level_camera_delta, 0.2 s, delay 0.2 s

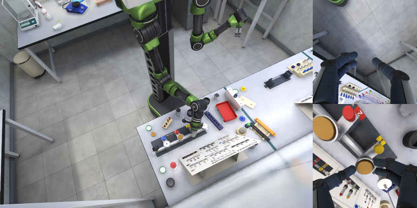R 138 1126 401, -1 100 0, 23 1 97, 37, tips 0 -27 128, 12 26 130, -12 28 131. L 573 1011 1192, 19 98 5, 31 -11 94, 34, tips 0 26 145, 12 -25 146, -12 -25 146. Base. Camera 1218, -9 87 48, 99 10 0

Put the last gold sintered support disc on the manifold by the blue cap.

R499479500500500500509t500495501i500505500m500503500 L500500500500500500499t500500500i500499500m500500500 B500500500
